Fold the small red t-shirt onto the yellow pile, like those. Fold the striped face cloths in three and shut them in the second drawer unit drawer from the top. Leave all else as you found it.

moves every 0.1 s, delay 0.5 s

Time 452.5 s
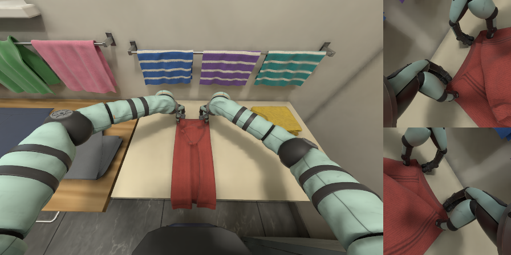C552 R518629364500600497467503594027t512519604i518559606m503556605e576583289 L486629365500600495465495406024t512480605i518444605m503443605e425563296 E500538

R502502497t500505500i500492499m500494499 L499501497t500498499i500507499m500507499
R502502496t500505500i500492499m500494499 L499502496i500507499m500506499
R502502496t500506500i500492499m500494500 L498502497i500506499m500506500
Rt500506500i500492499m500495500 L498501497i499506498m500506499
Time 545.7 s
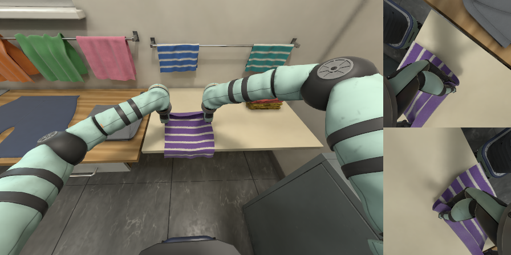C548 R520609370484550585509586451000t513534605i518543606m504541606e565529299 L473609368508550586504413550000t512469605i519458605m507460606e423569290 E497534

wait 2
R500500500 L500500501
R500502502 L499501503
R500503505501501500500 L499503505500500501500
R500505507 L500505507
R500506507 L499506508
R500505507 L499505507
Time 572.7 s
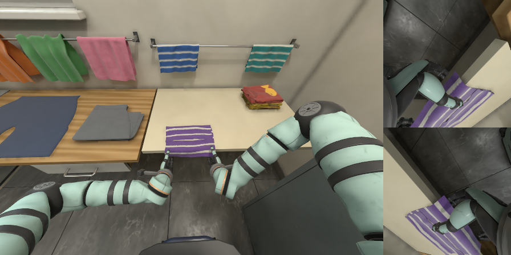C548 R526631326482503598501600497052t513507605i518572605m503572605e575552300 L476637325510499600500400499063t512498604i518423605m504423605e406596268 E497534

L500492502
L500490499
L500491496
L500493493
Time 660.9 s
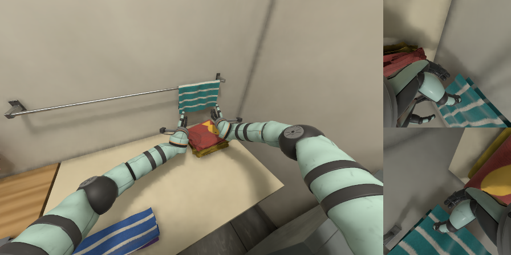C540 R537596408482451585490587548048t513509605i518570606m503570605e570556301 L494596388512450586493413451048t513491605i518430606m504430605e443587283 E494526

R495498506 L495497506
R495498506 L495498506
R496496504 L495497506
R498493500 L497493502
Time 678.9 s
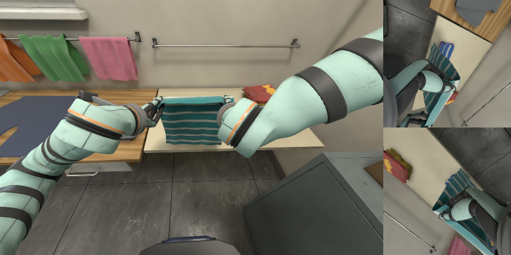C548 R527560325503494600501600505000t512533606i519541605m504542606e577491275 L479560323536495593498400495000t513467606i518458605m506459606e406578280 E497534

R500516504494500501500 L500516504494500503500
R500513511494500500500 L500513511495500502500
R500510516495500500500 L500510516496500501500
R500508518496500500500 L499507518496500501500e506508500
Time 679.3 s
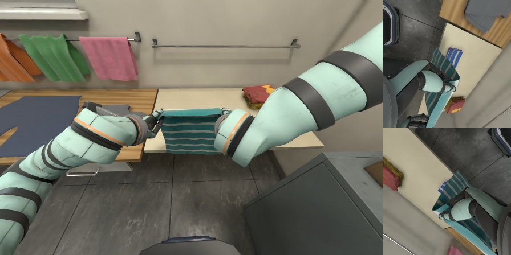C548 R527569322504505600500600495000t512533606i519541605m504542606e575493278 L478569320537505593501400504000t513467606i518458605m506459606e405580279 E497534

R500507518496500500500 L499507518496500502500
R499508518496500501500 L499508518496500502500
R499509517496500501500 L499509517497500501500
R500510517496499500500 L499510516497500501500
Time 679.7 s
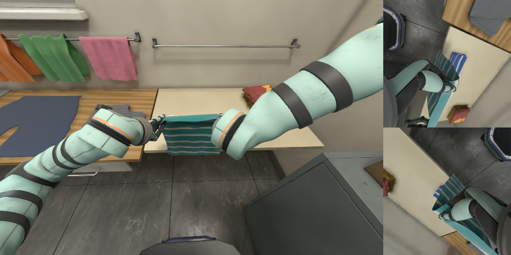C548 R526575327505513599500599487000t512533606i519540605m504542606e576498282 L478576325536513592505401512000t513467606i518458605m506459606e406582278 E497534

R500510517496499500500 L499510516496500502500
R500510516496500500500 L499510516496500502500
R500511516496500500500 L500510516496500502500
R499511516496500501500 L500510516496500502500
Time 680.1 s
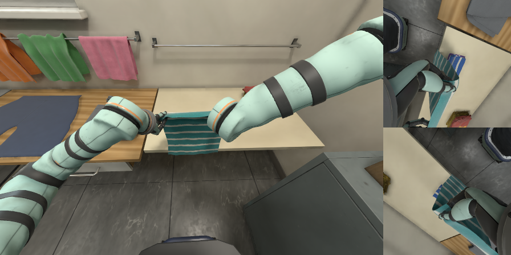C548 R526580335505520598499598480000t512533606i519540605m504542606e576502285 L478580334536520591507402519000t513467606i518458605m506459606e408584278 E497534

R499511516495500501500 L499511516496500501500e510504502
R500511516496500500500 L499511516496499501500
R500511516496500500500 L499511515497499502500
R499511515496500501500 L499511515497500502500
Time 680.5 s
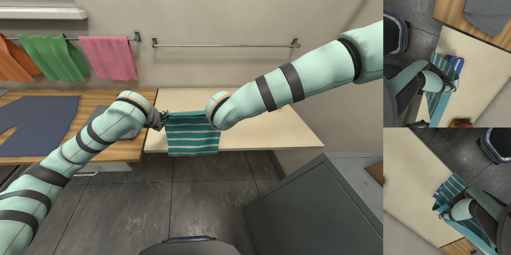C548 R526585343504526596500597474000t512533606i519540605m504542606e576507288 L478585341536527590510404525000t513468606i518458605m506459606e410584279 E497534

R499511515496500501500 L499511516496500501500
R500512515496500500500 L499512516496500501500
R500512516496500500500 L500512515496500502500
R499512515496500500500 L500512514497500502500
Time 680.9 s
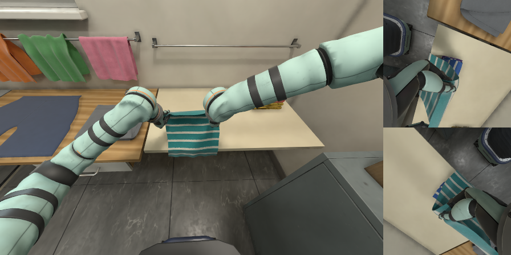C548 R526592351504533594499594467000t512533606i519540605m504542606e574513292 L477592349534533588512406531000t513468606i518458605m506459606e414585281 E497534

R500512515496500500500 L499512514497500502500
R500513514496500501500 L499512515496500501500
R500513515496500501500 L499512515496500501500
R499512515497499500500 L499512514497500502500
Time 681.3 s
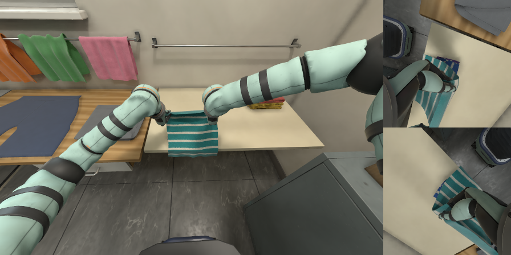C548 R525598359504539592498592461000t512533606i519540605m504542606e572519295 L477598357534540585514408537000t513468606i518459605m506459606e418584283 E497534

R500513514497499500500 L499512514497499502500
R500513514498500500500 L499513514498499501500
R500513514499500500500 L499514514499500501500
R499514513 L499513513
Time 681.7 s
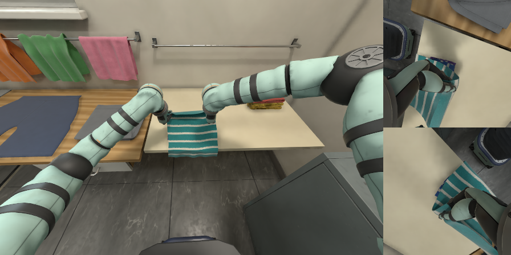C548 R525604366504546589498589454000t512533606i519540605m504542606e569527298 L477605364533545583516411542000t513468606i518459605m506459606e423583285 E497534

R499514513500500500500e486521503 L499513513500500500500
R500513513 L499513513
R500510510500500500500 L499510510500499500500
R500507506 L499507506
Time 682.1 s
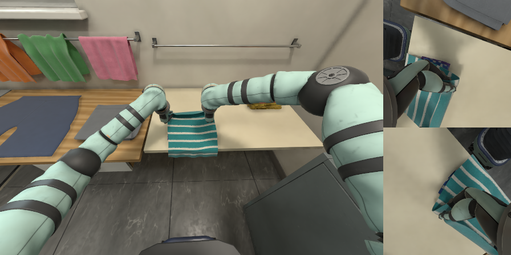C548 R525611373504549587498587451000t512533606i519540605m504542606e566535300 L476611371532549581518413546000t513468606i518459605m506459606e428582287 E497534

R500502502
R500499499 L500498499500500500500
hold
hold
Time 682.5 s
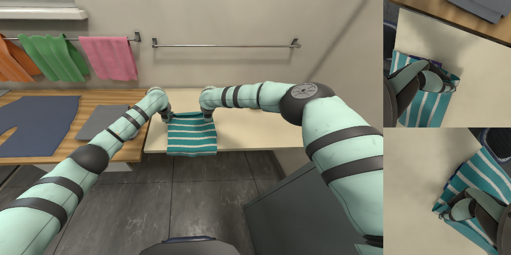C548 R524618379504550587498587450000t512533606i519540605m504542606e561544301 L476618377532550581518413546000t513468606i518459605m506459606e434580288 E497534

hold
hold
hold
R501498499
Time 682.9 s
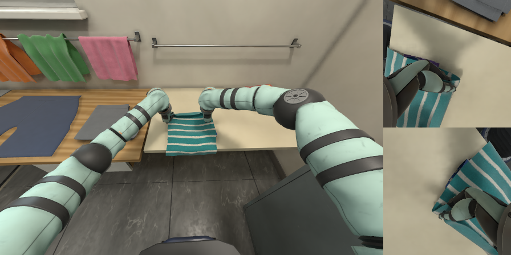C548 R524619380504550587498587450000t512533606i519540605m504542606e560545301 L476619378532550581518413547000t513468606i518459605m506459606e435580289 E497534

hold
hold
hold
hold
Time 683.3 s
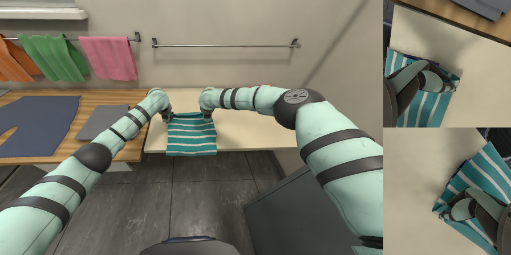C548 R524619380504550587498587450000t512533606i519540605m504542606e560545301 L476619378532550581518413547000t513468606i518459605m506459606e435580289 E497534

hold
hold
hold
hold
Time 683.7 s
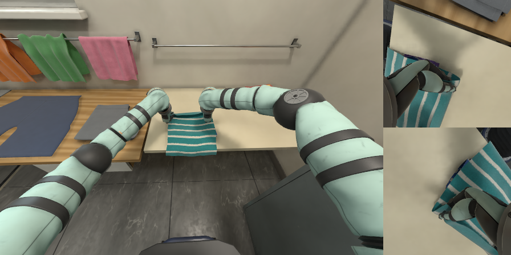C548 R524619380504550587498587450000t512533606i519540605m504542606e560545301 L476619378532550581518413547000t513468606i518459605m506459606e435580289 E497534

R501497496 L500497497
R501496494499500500500 L500496494499500501500
R501495491498500501500 L501495491
R501494488 L501494489499500501500
R502495488499501500500 L501494489
R501496488498501500500 L501495488499500500500
R501496488498500500500 L501496488498500501500
R501496488498500500500 L501497488
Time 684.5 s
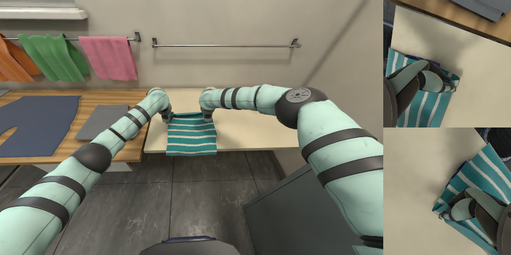C548 R525618379504551586498586449000t512533606i519540605m504542606e562543301 L476618376531551580519414547000t513468606i518459605m506459606e434581288 E497534

R502497488 L501497488498500500500
R502497487499500500500 L500497488
R501497487498500500500e502495499 L501498487499500501500
R501499488e501496499 L501499487499500501500
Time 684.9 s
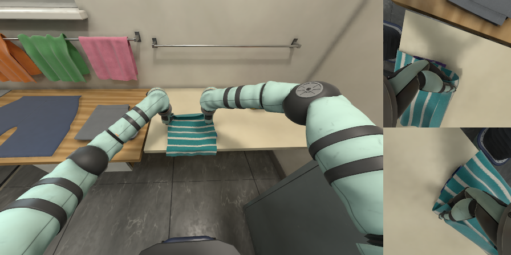C548 R525617374504552585497585448000t512533606i519540605m504542606e565540301 L477617372531552580519415548000t513468606i518459605m506459606e431582287 E497534

R501500488498500500500e501498500 L500499488498500500500e500506497
R501500488 L501500488
R501501488499500500500 L501501488499500501500
R501501488499500500500 L500502488499500501500
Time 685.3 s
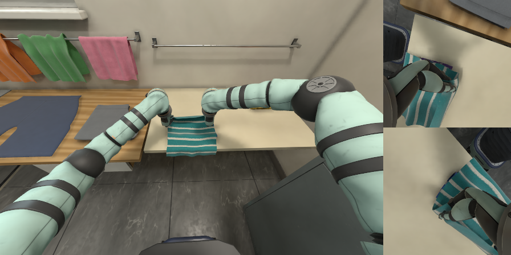C548 R525616369504554584497584446000t512533606i519540605m504542606e567536300 L477616367531554578520416550000t513468606i518459605m506459606e429584286 E497534

R501501488498500500500 L501501489498500500500
R501502489 L501501489
R501502489 L500502488499500501500
R501502488499500500500 L500502488
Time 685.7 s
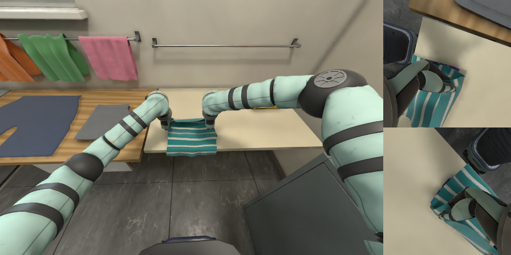C548 R526617364503556583497583444000t512533606i519540605m504542606e568534299 L478617362530556577520417552000t513468606i518459605m506459606e427587284 E497534

R501502488 L501502489499500500500
R501502489499501500500 L501503489
R501502491 L500502491
R500501494499500500500 L499501494499500501500
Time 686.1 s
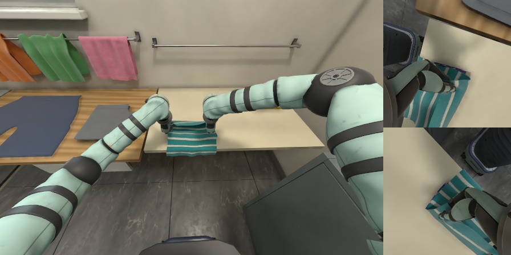C548 R526618359503557582497582443000t512533606i519540605m504542606e570533299 L478618357530557576521418553000t513468606i518459605m506459606e425589283 E497534

R500500496 L500499496
hold
L500498499
hold
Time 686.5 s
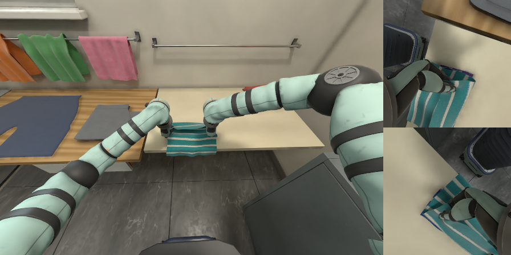C548 R526620355504558581497581442000t512533606i519540605m504542606e571533299 L478620353530558576521419554000t513468606i518459605m506459606e424590281 E497534

hold
R501497499499500500500 L500497499499500500500i498514494
R501496500497500500500t502516493i498493496m500498497 L500496499498500500500t501482493i499508496m497503497
R500496500497500500500t501501497i499505500m500507499 L500496499497500501500t500497497i500495500m498494499
